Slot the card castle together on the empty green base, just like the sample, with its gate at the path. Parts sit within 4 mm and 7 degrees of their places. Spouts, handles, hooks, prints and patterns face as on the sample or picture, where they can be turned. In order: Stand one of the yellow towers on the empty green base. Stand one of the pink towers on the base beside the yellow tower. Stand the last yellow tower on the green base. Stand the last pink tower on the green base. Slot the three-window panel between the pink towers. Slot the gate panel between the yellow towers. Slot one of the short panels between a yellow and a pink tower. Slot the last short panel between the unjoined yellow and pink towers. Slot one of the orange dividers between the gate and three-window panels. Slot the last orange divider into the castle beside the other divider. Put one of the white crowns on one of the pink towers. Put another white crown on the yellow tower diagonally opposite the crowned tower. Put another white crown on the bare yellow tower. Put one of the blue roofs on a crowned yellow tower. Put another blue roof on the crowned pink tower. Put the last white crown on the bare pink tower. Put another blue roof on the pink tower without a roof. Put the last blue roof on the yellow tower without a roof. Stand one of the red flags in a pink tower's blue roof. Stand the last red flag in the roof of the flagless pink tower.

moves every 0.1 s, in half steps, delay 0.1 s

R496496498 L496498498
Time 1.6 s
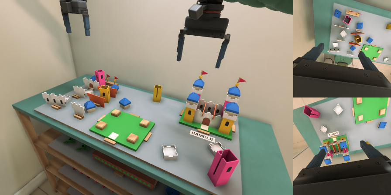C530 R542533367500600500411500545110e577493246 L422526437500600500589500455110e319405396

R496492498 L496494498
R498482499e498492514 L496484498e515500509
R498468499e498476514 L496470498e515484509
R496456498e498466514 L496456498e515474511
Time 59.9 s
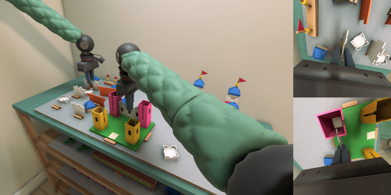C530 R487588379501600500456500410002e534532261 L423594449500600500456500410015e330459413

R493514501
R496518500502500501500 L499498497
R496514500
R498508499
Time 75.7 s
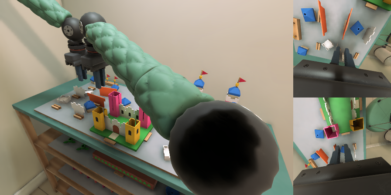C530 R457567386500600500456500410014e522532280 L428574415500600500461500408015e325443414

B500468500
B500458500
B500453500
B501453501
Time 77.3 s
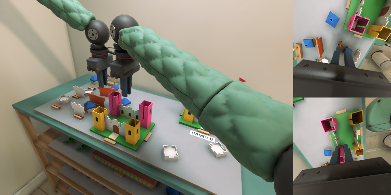C530 R484567372500600500456500410014e550532266 L455574401500600500461500408015e352443401

hold
R499496497 L499496497 B500499500
R498498499 L498496499 B500498500
R496498498 L496496498 B500496500
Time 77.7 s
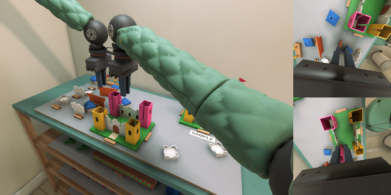C530 R483567372500600500456500410014e549532266 L454574401501600500461500408015e352443401

R493498501 L493496501 B500494499
R489496504 L489496504 B500493500
R486496507 L484498506 B500492500
R481496507 L481498507 B500491500
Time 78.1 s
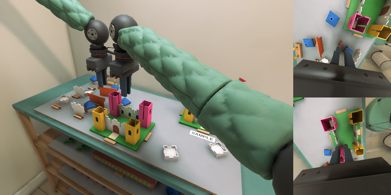C530 R484567372500600500456500410014e550532266 L455574401501600500461500408015e352443399

R479498508 L481498507 B500489500
R479498508 L479496508 B500488500
R479498508 L479496508 B500487500
R478496510 L478496510e494500499 B500486500
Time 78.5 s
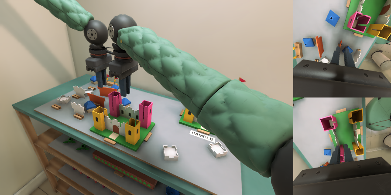C530 R483567372500600500456500410014e551533267 L454574401501600500461500408015e352443397

R475496510 L475498510 B500485500
R473498511 L473496511 B500484500
R471498511 L471496511 B500484500
R473496511 L473496511 B500484500
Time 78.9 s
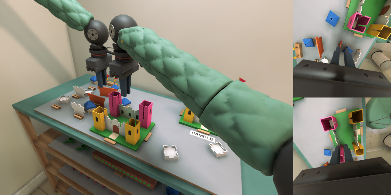C530 R483567372500600500456500410014e553534268 L454574401501600500461500408015e353442393

R473496511 L472498513 B500484500
R473496511 L473498511 B500484500
R472498513 L473496511 B500484500
R475498510 L475496510e490504498 B500485500
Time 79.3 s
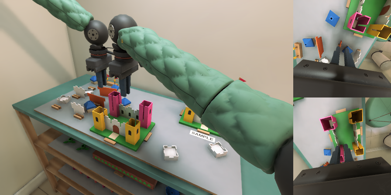C530 R483567372500600500456500410014e554534269 L454574401501600500461500408015e354442389

R475496510 L473496511e490502498 B500485500
R477496511 L475496510e492502498 B500485500
R478498510 L479498508 B500486500
R479498508 L479498508 B500488500
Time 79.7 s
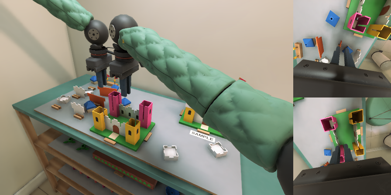C530 R484567372500600500456500410014e556534270 L454574401501600500461500408015e355441385

R481496507 L481494509 B500489500
R481498507 L481496507 B500490500
R485496504 L487496505 B500491500
R488496503 L489496504 B500492500
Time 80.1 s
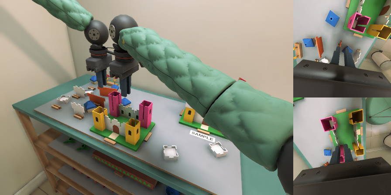C530 R484567372500600500456500410014e557534271 L454574401501600500461500408015e355441381

R493498501 L493496501 B500494500
R496498500 L494498499 B500496500
R496498500 L496498500
B500499500
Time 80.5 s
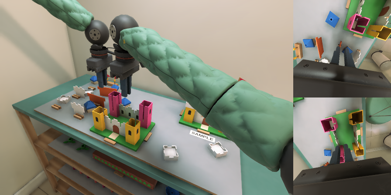C530 R484567372500600500456500410014e558534271 L455574401500600500461500408015e356441380

R499496497 L499496497
hold
hold
hold
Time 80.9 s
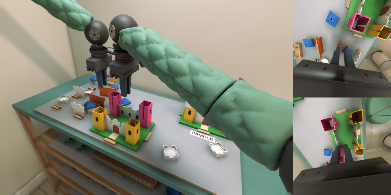C530 R484567372500600500456500410014e558534271 L455574401501600500461500408015e356441379

R496484498 L496482498e495518497
R487472500 L487468505e469520490
R455474507 L456470524
R422486516 L425482542
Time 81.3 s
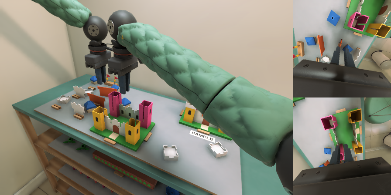C530 R482564372500600500456500410014e557534273 L452570402501600500461500408015e352442378

R396502524 L402496558500498500500
R379520527 L387514566
R375530527 L391528564e450534474
R380534525 L406536555502498501500e465540479
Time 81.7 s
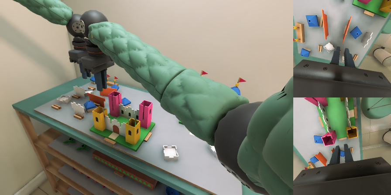C530 R457567378501600500456500410014e541534282 L430571416501600500462500408015e336443372

R390540523 L430542540e494534495
R405544519 L458544524
R430546513 L482534511
R458542509 L496522500
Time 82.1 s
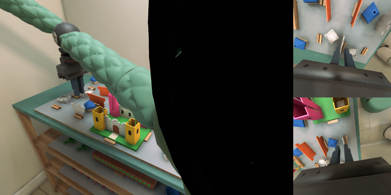C530 R433577384501600500456500410014e520533289 L416581425500600500462500407015e331449369

R481536502 L503514495
R495526497 L502504496
R500512496
hold
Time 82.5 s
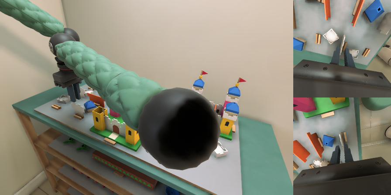C530 R429584385500600500456500410014e514534290 L416585425500600500463500407015e332451369

R501500498
hold
hold
hold
hold
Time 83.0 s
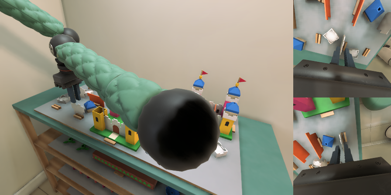C530 R429585385500600500456500410014e513534289 L416585425500600500463501407015e332451369

hold
R502496496 L502496496
R504496495 L504496495
R507496494 L505496494
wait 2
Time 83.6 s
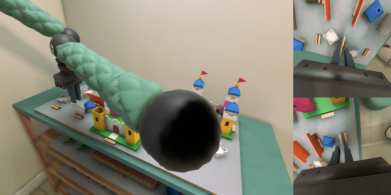C530 R430585384500600500456500410014e514534289 L416584424500600500462501407015e332451369

hold
R498506499 L500504496499500502500
R498516499 L500516496
R498530499 L501530498
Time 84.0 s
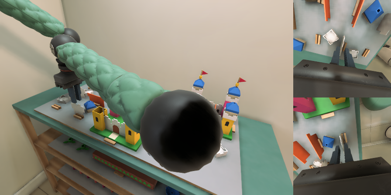C530 R430585385500600500456500410014e514534289 L416585424500600500462500407015e332451369

R501536498 L499538497
R501530498 L500532496
R501518498 L499518497
L502506496e523510508
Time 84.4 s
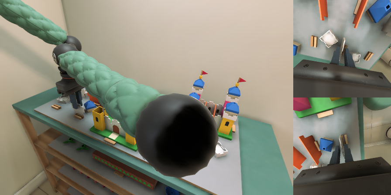C530 R430593385500600500456500410014e513536288 L416593424499600500462500407015e335456370

R500500496
hold
hold
hold
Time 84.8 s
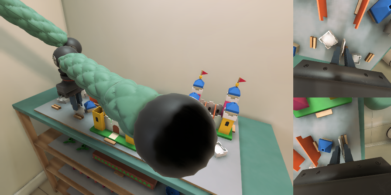C530 R430594385500600500456500410014e512535288 L416594424500600500462500407015e336455370

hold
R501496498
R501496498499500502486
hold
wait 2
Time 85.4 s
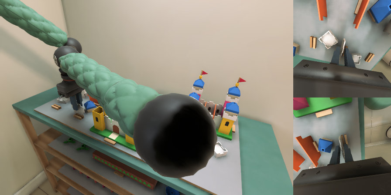C530 R430594385499600500456499410013e512535288 L416594424500600500462500407015e336455370

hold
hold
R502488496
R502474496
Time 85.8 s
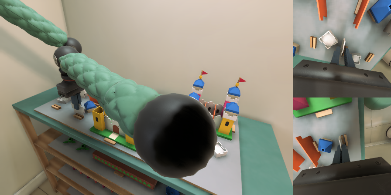C530 R430594385500600500456499410002e512535288 L416594424500600500462500407015e336455370

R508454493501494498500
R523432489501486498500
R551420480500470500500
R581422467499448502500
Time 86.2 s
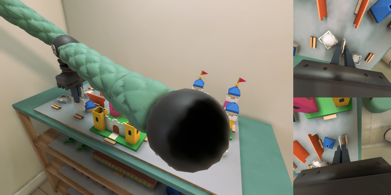C530 R433583383500600500464501407003e517534289 L416594424500600500462500407015e336455371

R605426461500434500500
R611436457498428499500
R615444457498424499500e616460488
R621448455498422499500
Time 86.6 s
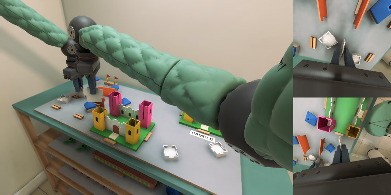C530 R456568375500600501514501401002e543528287 L417594424499600500462500407015e336455370

R619454454497422501500
R621456455497422501500
R613464456500426500500
R602474462500434500500
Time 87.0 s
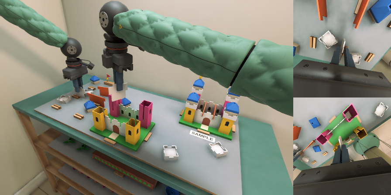C530 R478560367500600500561500421002e571517280 L416594424500600500463500407015e336455370

R581492469498448499500
R559508477498462499500
R533518487500478500500
R514522493
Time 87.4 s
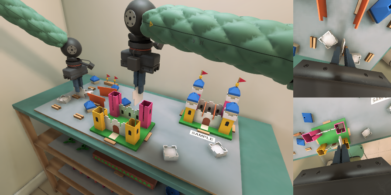C530 R497558360500600500588500453002e587509273 L416594424499600500462500407015e336456370

R502518496
R499508497
hold
R502498496
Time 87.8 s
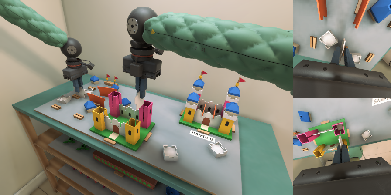C530 R498562360500600500589500454002e588510271 L416594424500600500462500407015e336456370

hold
hold
hold
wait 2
R499504497500498500500
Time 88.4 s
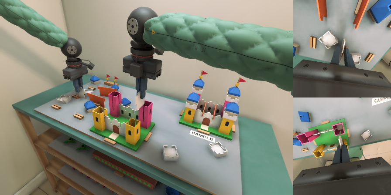C530 R498562360500600500589500454002e588510271 L416594424500600500462500407015e336456370

R498514499499496502500
R499522497
R501532498
R501552498
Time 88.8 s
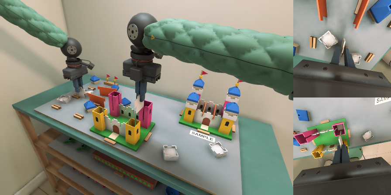C530 R498566360499600500590501456002e588511270 L416594424500600500462500407015e336456370

R500570496
R500576496
R501576498
R504558502
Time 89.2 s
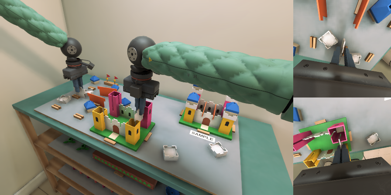C530 R498582360499600499590500456002e585516268 L416594424500600500462500407015e336456370

R505538504
R503528504
R504522502
R504512502
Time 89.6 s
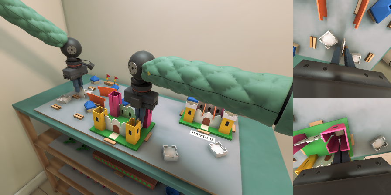C530 R498590361499600499590501456002e582519267 L416594424500600500462500407015e336456370

R503504499
R500502496
R497500492
R498500490
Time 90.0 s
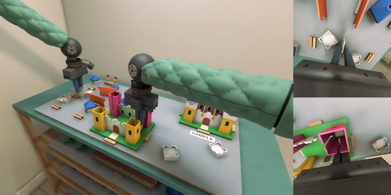C530 R498592361499600500590501456002e582520267 L416594424500600500462500407015e336456370

R499500493500500500500
hold
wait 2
R500500496500500500511 L501496498500500500485
R500498496
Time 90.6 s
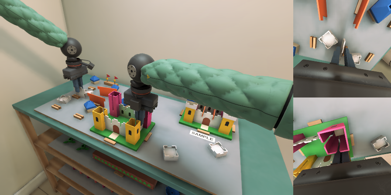C530 R498592360500600500590500456002e582520267 L416594424500600500462500407015e336456370

hold
hold
R500496496
R500494496 L500492496
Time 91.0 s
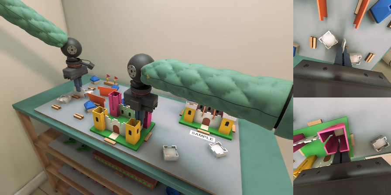C530 R498592360500600500590500456002e582520267 L416594424500600500462500407002e336456370

R501482498 L500480496
R502462501 L503462495
R502430501 L510434489499494502500
R505406504 L518410480499484502500
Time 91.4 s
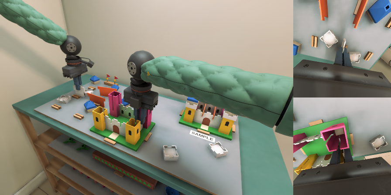C530 R498588360500600500590500456013e583519267 L417591424500600500462500407002e334454370

R519396526 L538398462500468500500e495462502
R531400552 L556406442500452500500
R544414576 L573420428500438500500
R552430591 L585434418500428500500
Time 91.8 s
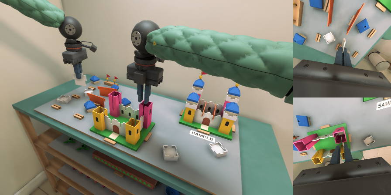C530 R500570365500600500590501456013e587511272 L422573418499600500480500402002e330445368

R549454585 L587452413498424499500e528530511
R542468575 L590458412500422500500e531554510
R531494552 L586468410500422500500e543542518
R521518532 L589472409500422500500e561530526
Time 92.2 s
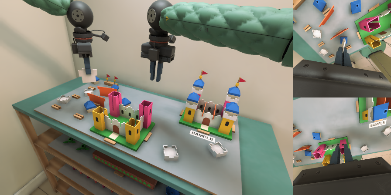C530 R511556384499600499590500456013e585500281 L441560401499600500534500406002e333449369

R513522515 L586478416500426500500e562522527
R505520503 L571490429501438498500e562522523
R502514496 L551508447500454500500
R499504497 L533520462500470500500
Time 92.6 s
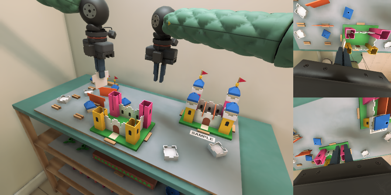C530 R515560391499600500590500456013e583501283 L459555383499600500579501439002e344453374

L516524481500484500500
L505520494
L501514498
L502506496501500498500
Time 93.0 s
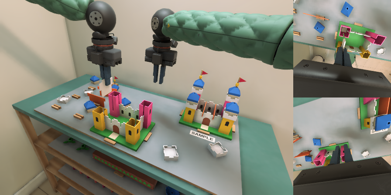C530 R515562391500600500590500456013e583502283 L466560377499600500590501456002e349457375

R502498496
hold
hold
hold
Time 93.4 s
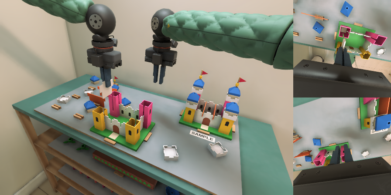C530 R515562391500600500590500456013e583502283 L466562377500600500590500456002e349458375

hold
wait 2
L499498497
R500496496
hold
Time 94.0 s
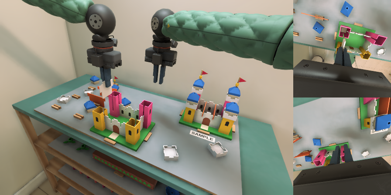C530 R515562391500600500590500456013e583502283 L466562377500600500590500456002e349458375

hold
R501498498
hold
L502504496500498500500
L503512495
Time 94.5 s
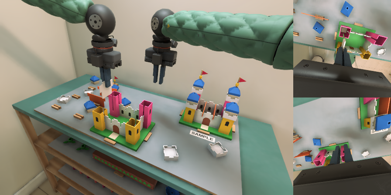C530 R514562391500600500590500456013e583502283 L466562377500600500590500456002e349458375

L502522496500498500500
L500532496
L499550497e522522504
L501566498
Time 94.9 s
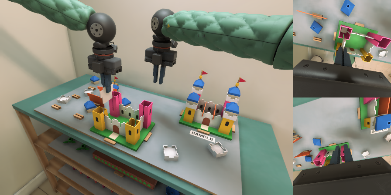C530 R514562391500600500590500456013e583502283 L466567376500600500590500457002e350461375

L501576498
L500576496
L500560500
L503540504e530524503
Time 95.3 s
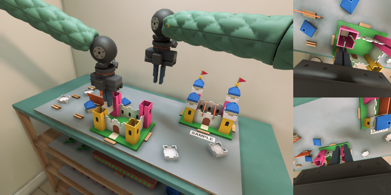C530 R515562391500600500590500456013e583502283 L466585376500600499590500457002e354469375

L504524502
L503520504
L503514504
L503506504
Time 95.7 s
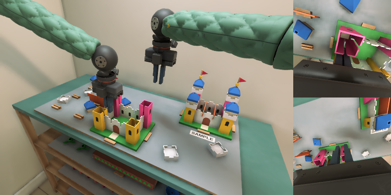C530 R514562391500600500590500456013e583502283 L466591377500600499590500457002e356472375

L501500498
L498500495
L497500492
hold
